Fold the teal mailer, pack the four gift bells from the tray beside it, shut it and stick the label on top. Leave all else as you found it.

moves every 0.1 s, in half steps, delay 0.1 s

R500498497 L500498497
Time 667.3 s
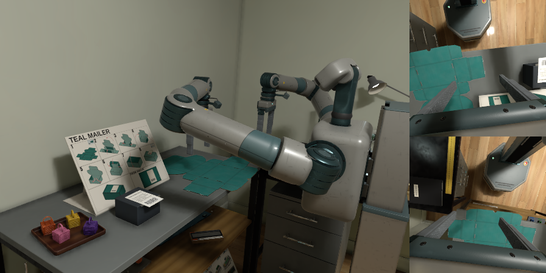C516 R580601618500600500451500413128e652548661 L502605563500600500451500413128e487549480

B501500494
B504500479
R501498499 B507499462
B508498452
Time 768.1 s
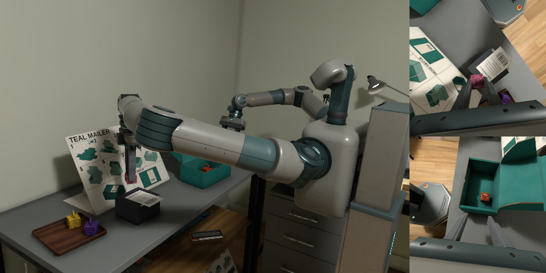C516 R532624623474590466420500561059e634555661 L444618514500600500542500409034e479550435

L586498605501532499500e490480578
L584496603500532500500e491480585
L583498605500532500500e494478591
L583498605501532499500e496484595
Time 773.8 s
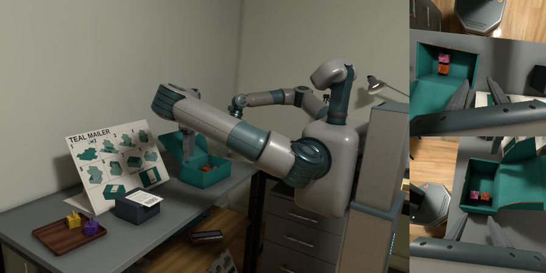C516 R532624623473590465420500561059e634556661 L489618572501600500472501404053e480542489

L403498401499470501500e483510407
L406500398500470500500e486514407
L406502398500470500500e489518410
L406502398500470500500e493518414
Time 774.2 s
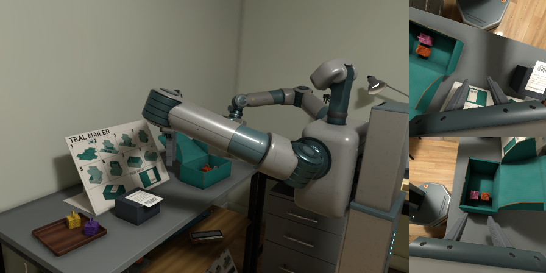C516 R532624623473590465420500561059e634555661 L471618554500600500490501400053e477544471

L406500398499470501500
L409500398499470501500
L409500398499470501500
L408500400499470501500e502518436
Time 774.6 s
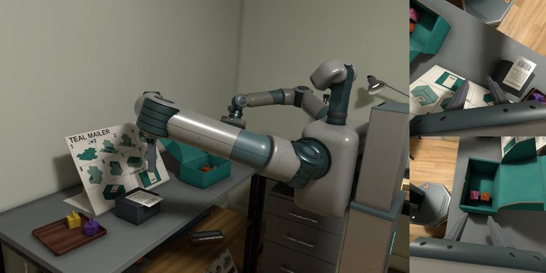C516 R532624623473590465420500561059e634556661 L455619536500600501509500400053e476547455

L406502398499470501500e504516443
L406500398499470501500e504516452
L408500400499470501500e506520453
L408500400499470501500e504518463
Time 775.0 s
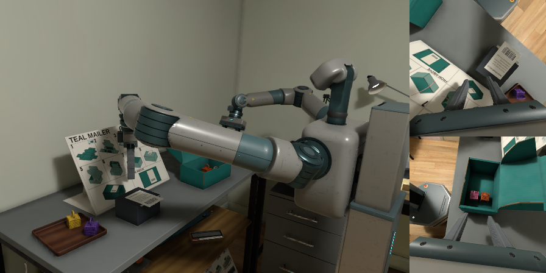C516 R532624623473590465420500561059e634555661 L438619518500600500527500404053e477551443

L408500400500470500500e502518472
L408500400500472500500e502518477
L409500398499470501500e500512489
L409502398499470501500
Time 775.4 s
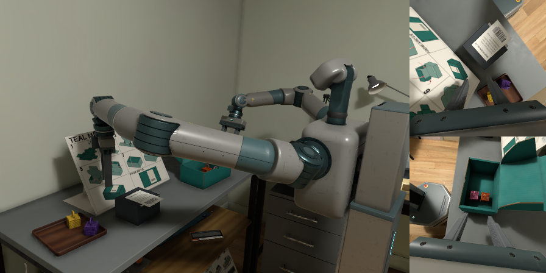C516 R532624623473590466420500561059e634556661 L422619500501600501544500410053e478554436

L409502401499470501500
L416516411499474501500
L430530423497478503500
L456542451497486503500
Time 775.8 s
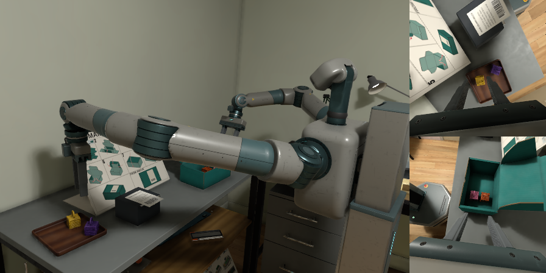C516 R532624623473590466420500561059e634556661 L406621483501600501559500419053e477557436

L478540477
L496528496
hold
hold
